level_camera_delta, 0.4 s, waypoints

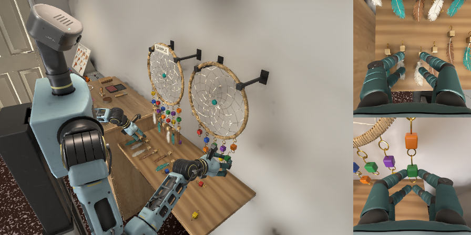R 189 631 638, 73 41 54, 60 0 -80, 16, tips 19 -15 131, 19 17 132, -19 8 129, -19 -9 129. L -217 776 1007, 43 84 32, 57 2 -82, 29, tips 19 23 131, 19 -23 131, -19 -22 131, -19 22 131. Base. Camera 874, 0 54 84, 100 1 0

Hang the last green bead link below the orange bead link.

R516503512500500500486t500503499i499496499m500505501r500496501 L500500500500500500501t500500501i500500500m500500500r500500500 B500500500
